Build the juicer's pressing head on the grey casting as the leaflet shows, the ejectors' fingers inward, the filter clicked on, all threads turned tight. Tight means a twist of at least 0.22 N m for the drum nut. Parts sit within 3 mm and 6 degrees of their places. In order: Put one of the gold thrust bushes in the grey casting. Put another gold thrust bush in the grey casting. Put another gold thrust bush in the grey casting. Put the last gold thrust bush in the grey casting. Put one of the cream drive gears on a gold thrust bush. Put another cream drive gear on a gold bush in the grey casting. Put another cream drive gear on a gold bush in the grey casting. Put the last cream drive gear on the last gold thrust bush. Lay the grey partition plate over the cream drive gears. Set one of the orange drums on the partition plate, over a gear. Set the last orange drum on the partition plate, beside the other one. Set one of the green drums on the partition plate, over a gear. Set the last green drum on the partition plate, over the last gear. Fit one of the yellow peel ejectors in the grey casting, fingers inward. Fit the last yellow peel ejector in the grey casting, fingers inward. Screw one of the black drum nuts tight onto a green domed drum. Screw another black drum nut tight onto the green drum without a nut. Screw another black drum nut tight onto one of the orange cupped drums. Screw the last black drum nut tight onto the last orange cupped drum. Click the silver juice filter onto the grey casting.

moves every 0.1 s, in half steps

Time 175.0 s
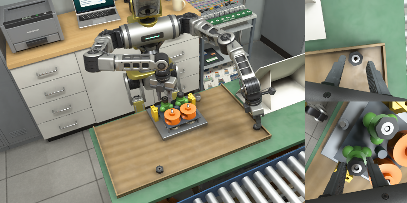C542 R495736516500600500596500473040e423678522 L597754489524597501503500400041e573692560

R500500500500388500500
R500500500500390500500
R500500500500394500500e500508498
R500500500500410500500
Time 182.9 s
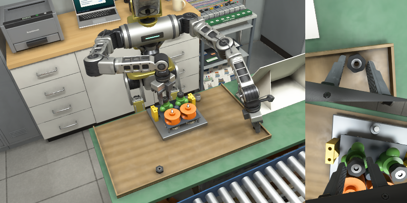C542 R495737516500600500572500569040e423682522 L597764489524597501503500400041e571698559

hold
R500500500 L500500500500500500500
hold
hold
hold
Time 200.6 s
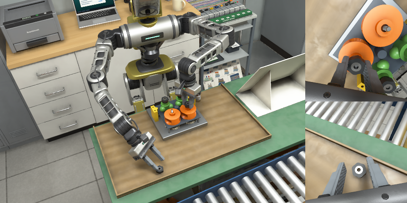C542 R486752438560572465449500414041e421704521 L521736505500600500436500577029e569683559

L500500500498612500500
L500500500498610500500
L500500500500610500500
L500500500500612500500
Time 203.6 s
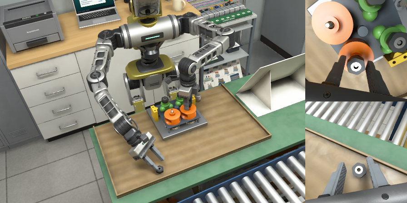C542 R486752438560572465449500414041e421704521 L521736505500600500530500595040e569684559

L500500500500388500500
L500500500500388500500
L500500500500390500500
L500500500500390500500e499484502
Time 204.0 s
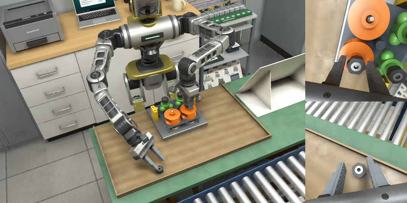C542 R486752438560572465449500414041e421704521 L521736505500600500450500586040e569683559

L500500500500388500500
L500498500500388500500
L500500500500388500500
L500500500500388500500
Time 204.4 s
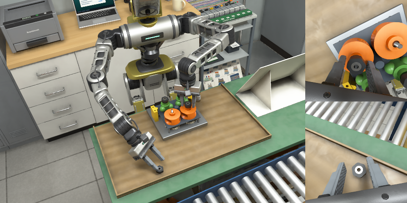C542 R486752438560572465449500414041e421704521 L521736505500600500402500520040e569681559

L500500500500390500500
L500500500500390500500
L500500500500388500500
L500500500500388500500
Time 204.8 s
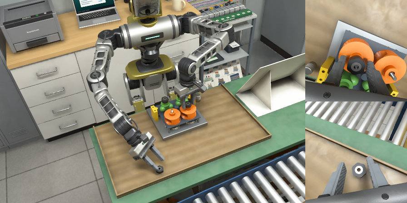C542 R486752438560572465449500414041e421704521 L521736505500600500419500441040e568679559

L500500500500388500500
L500500500500392500500
L500500500500412500500
L500500500500436500500
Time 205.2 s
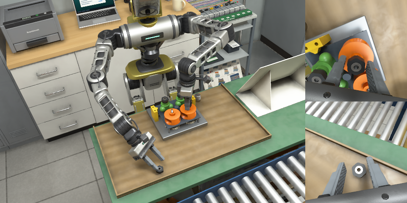C542 R486752438560572465449500414041e421704521 L521736505500600500483500401040e568677559

L500500500500464500500
hold
hold
L498500500500500500478
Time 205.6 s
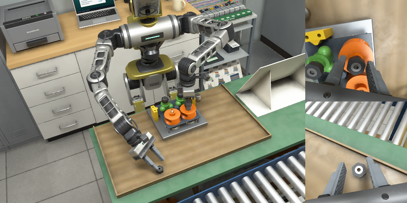C542 R486752438560572465449500414041e421704521 L521736505500600500499500400040e568677559

hold
hold
hold
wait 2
L500500500500548500500e500498500
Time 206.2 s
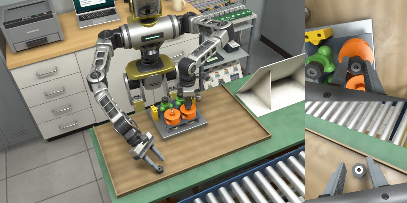C542 R486752438560572465449500414041e421704521 L521736505500600500495500400029e568677559

L500500500500594500500
L500500500500610500500
L500500500500610500500
L500500500500612500500
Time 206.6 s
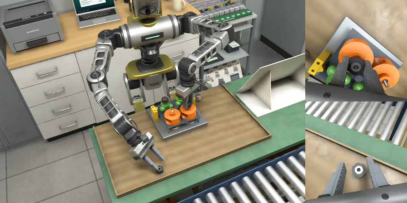C542 R486752438560572465449500414041e421704521 L521736505500600500424500435029e568679559

L500500500500612500500
L500500500500610500500
L500500502500610500500
L500500502500612500500
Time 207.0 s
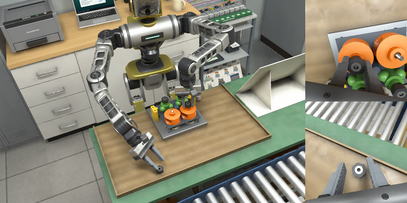C542 R486753438560572465449501414041e421704521 L521736505500600500401500513029e569681559

L500500502500612500500
L500500502500612500500
L500500502500612500500
L500500502500612500500
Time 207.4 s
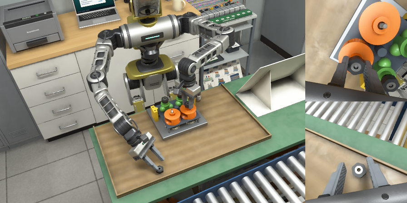C542 R486753438560572465449501414041e421704521 L521736505500600500444500583029e569683559

L500500502500612500500
L500500500500612500500e498500499
L502500500500610500500
L502500500500610500500
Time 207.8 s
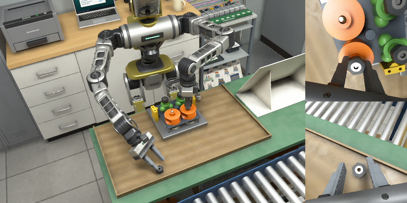C542 R486752438560572465449500414041e421704521 L521736505500600500523500597029e569684558

L502500500500612500500
L502500500500612500500
L502500500500612500500
L500500500500612500500
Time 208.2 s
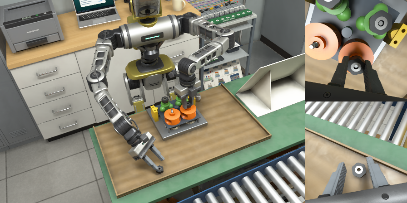C542 R486752438560572465449500414041e421704521 L521737505500600500588500548029e569686558

L500500500498612500500
L500500500498612500500
L500500500500608500500
L500500500500590500500
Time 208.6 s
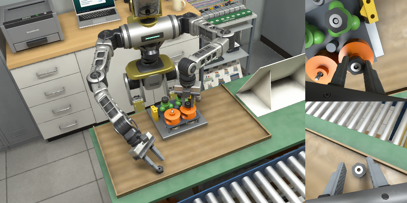C542 R486752438560572465449500414041e421704521 L521737505500600500595500470029e569687558

L500500500500566500500
L500500500500538500500
L500500500500514500511
hold
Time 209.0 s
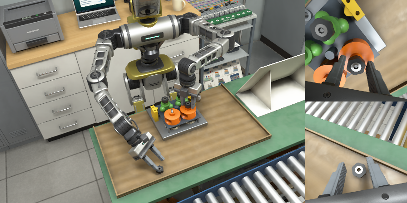C542 R486752438560572465449500414041e421704521 L521737505500600500585500448040e569687558

hold
hold
R500512500 L500500500500452500500
R500524500 L500500500500406500500e500490502
R500528500 L500500500500390500500
